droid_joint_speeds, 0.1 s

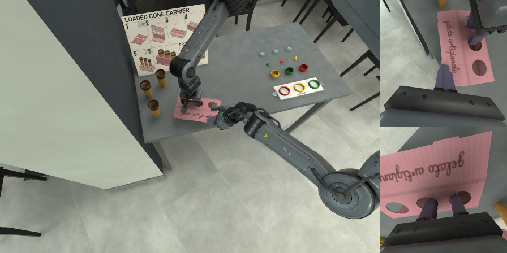R joints 57 9 -96 47 -68 -22 -122, 477 -145 53, -7 -17 -98, 94 -33 -1, 34. L joints 30 26 -85 91 -4 -46 -119, 412 -16 79, 48 -32 -82, -56 -83 0, 0. Torso joints 687. Base. Camera 560 344 833, -6 -42 -91, -99 17 -1

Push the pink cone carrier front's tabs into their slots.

[0.00, 0.00, 0.00, 0.00, 0.00, 0.00, 0.00, 1.00, -0.03, -0.17, -0.12, -0.30, 0.17, 0.13, -0.06, 1.00, 0.000, 0.000, 0.000, 0.00]
